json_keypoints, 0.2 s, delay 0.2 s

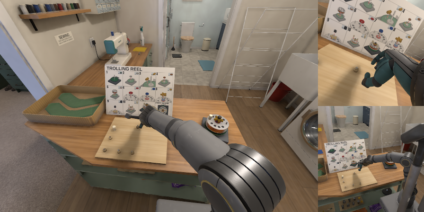R 461 293 77, 6 37 -93, 99 -16 0, 18, tips 14 18 91, 14 60 92, 6 37 62. Base. Camera 24 167 566, 76 7 -64, 9 -100 0
{"arm": {"points": [453.8, 248.1, 187.9, 442.7, 295.7, 76.7, 480.0, 289.8, 76.8], "thumb": [13.7, 18.4, 90.8], "index": [13.9, 60.4, 91.5], "middle": [5.7, 37.0, 61.8]}, "base": [0.0, 0.0, 0.000]}

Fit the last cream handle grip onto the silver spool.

{"arm": {"points": [443.7, 342.5, 165.2, 425.0, 398.3, 58.9, 462.7, 398.5, 59.0], "thumb": [13.7, 18.1, 90.8], "index": [13.3, 61.1, 91.4], "middle": [5.7, 36.5, 61.8]}, "base": [0.1, 0.0, -0.001]}
